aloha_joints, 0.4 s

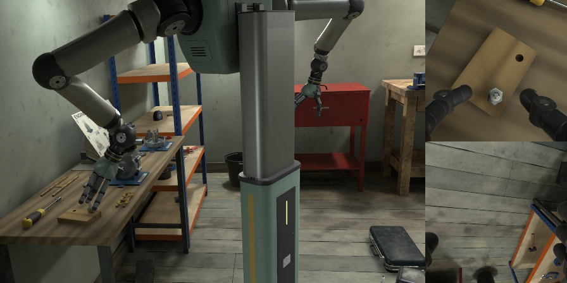R joints 84 137 -120 105 -45 7 6, 94 -634 202, 26 5 -96, 62 76 21, 117, tips 0 -68 145, 23 67 147, 0 67 147, -23 67 147. L joints 54 56 -112 112 -58 -71 -72, 353 384 86, 36 45 -82, 78 -63 0, 47, tips 0 33 145, 23 -102 129, 0 -31 147, -23 -100 131. Torso joints 919. Base. Camera -784 1033 596, 64 -72 -27, -76 -65 -5
[0.940, 0.970, -1.952, 1.963, -1.011, -1.242, -1.260, 0.37, 0.000, 0.033, 0.145, 0.023, -0.102, 0.129, 0.000, -0.031, 0.147, -0.023, -0.100, 0.131, 1.466, 2.384, -2.096, 1.829, -0.779, 0.123, 0.108, 0.93, 0.000, -0.068, 0.145, 0.023, 0.067, 0.147, 0.000, 0.067, 0.147, -0.023, 0.067, 0.147, 0.919, 0.000, 0.000, 0.000]

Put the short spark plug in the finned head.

[0.973, 0.886, -2.129, 1.838, -0.733, -1.201, -1.385, 0.28, 0.000, 0.029, 0.145, 0.023, -0.101, 0.130, 0.000, -0.025, 0.147, -0.023, -0.103, 0.128, 1.466, 2.385, -2.096, 1.830, -0.778, 0.123, 0.108, 0.93, 0.000, -0.069, 0.145, 0.023, 0.066, 0.147, 0.000, 0.067, 0.147, -0.023, 0.066, 0.147, 0.919, 0.000, 0.000, 0.000]
